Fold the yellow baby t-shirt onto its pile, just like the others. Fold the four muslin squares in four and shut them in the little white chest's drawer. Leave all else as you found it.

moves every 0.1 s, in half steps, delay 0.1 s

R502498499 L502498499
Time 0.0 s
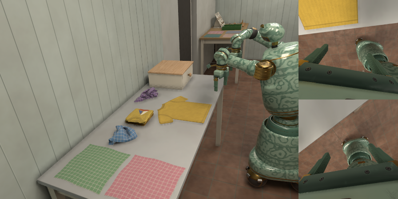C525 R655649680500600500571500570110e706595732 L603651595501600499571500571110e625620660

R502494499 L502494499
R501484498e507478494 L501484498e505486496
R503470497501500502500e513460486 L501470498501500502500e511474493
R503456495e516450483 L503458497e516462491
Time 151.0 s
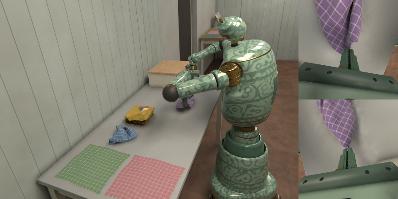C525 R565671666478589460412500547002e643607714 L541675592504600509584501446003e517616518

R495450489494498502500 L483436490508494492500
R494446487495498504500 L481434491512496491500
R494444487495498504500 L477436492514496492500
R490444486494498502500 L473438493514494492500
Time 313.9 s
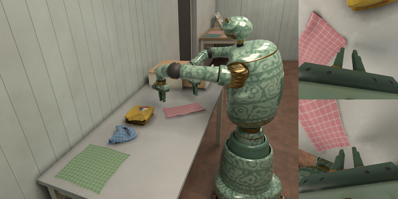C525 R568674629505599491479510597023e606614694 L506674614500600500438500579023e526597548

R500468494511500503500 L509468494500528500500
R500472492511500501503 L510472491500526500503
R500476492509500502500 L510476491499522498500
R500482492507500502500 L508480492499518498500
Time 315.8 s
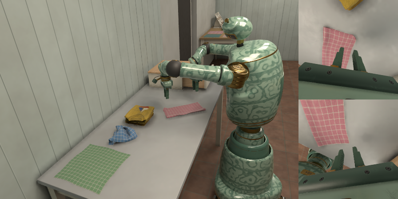C525 R568667628501600499459501591026e603608692 L515666604498600500482500598026e524591535

R503498503499472502500 L536498472500532500500
R503500503499470502500 L536498472499534502500
R503500503499468504503 L538498473499534502503
R502498501499468504500 L541498474501536502500
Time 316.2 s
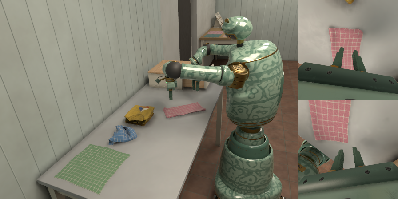C525 R569667629499600498438500579027e605610693 L523665598497600500508500600027e524591528

R502500499499468502500 L541500476500536500500
R501500498499474502500 L535500482500530500500
R502500499499480502500 L528500488500522500500
R502500499498484501500 L524500489501520502500
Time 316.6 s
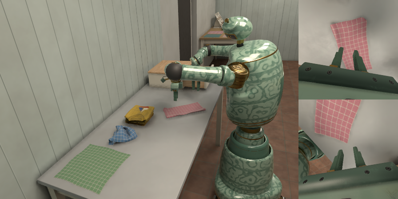C525 R569667629497600497424500565029e606612694 L530666594496600502530500595029e523591524

R502500499498484501500 L524500489501520502500
R501500498500484500500 L525502491500520500500
R501500498500484500500 L523502494500518500500
R501502498498484501500 L523502494500518500500
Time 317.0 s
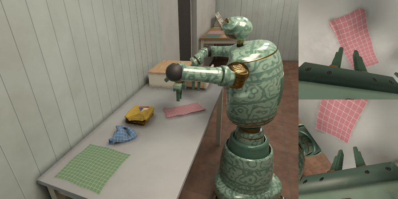C525 R569667628498600496417501556029e606614694 L535666592496600502544500590029e523592523

R502502499499484502500 L525502493501520502500
R502502499499484502500 L525502493501520502500
R502502499498484501500 L523504494500520500500
R501502498498484501500e504516501 L523504494500520500500
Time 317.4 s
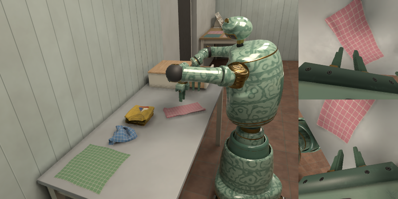C525 R570668628498600494411501545029e607616694 L540667591495600503556500583029e523593522

R501502498500484500500 L526504495502520499500
R503504497500484500500 L526504495502520501500
R501504498498484501500 L526504495501520502500
R502504499499484502500 L526504495501520502500
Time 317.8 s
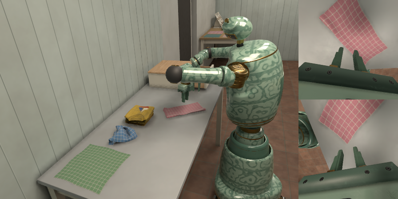C525 R570668628498600493407501536029e607618694 L544668590495600505566499575029e523594522

R504504499499484502500 L528506497500520500500
R503504497498478501500 L538508494500526500500
R503508495498474501500 L548512495502532501500
R503512495498470501500 L559514496502536501500
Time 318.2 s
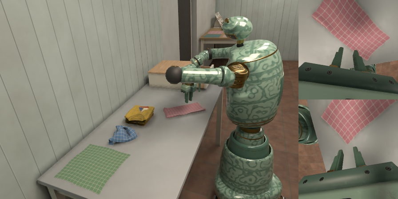C525 R570669628499600492402500522029e608621694 L551669589495600506579500562029e523596524

R504514493498470501500 L564516499502534501500
R502518491498472501500 L569518504502530501500
R501522487496474501503 L569522508502526501503
R500524485496474501500 L564524514502524501500
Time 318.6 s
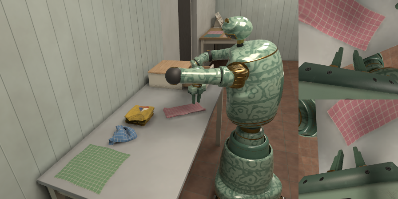C525 R570674626500599489400500498030e608626693 L567674590496599509592500540032e523599533

R500528485498476501500 L556528516502524499500
R502534483499480502500e502540485 L541534520502522501500
R502540483497482505500 L525538522503518503500
R503542487497488505500 L512542522501512504500
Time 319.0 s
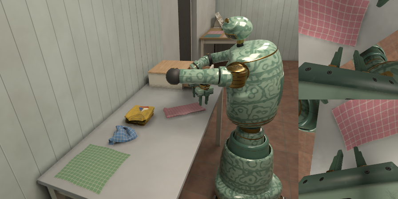C525 R570680623501599488401499484032e609633690 L575680593496599511596501526032e525606543

R503540489499494504500 L501540518499506504500
R504524493 L497524511
R503508495501498502500
hold
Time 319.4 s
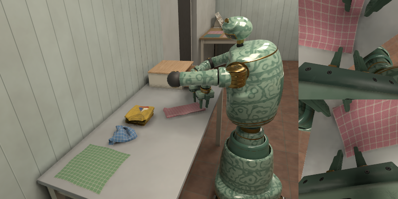C525 R571687621500599487402497480032e610638688 L575687596494599511597504522032e526610546

hold
R500500500 L502500499500502500500
R501506502 L502506501
R502512501 L502512501
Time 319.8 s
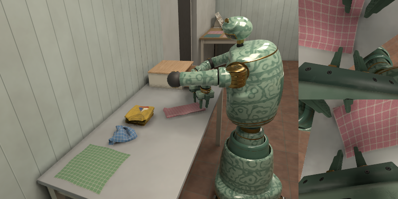C525 R571687621499599488402497479032e610638688 L576687596494599511598503521032e526611547

R502516501498502501500 L501516502
R501516502 L501516502
R501516502 L501516504
R502516499 L503516503
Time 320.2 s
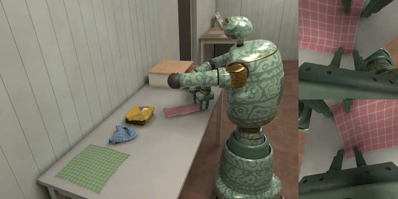C525 R571691621499599487402496480032e612641688 L576691597494599511598504521032e526614547

R502512499 L502510501
R502508499 L500506500
L500506500502502499500
R502506499 L500504500
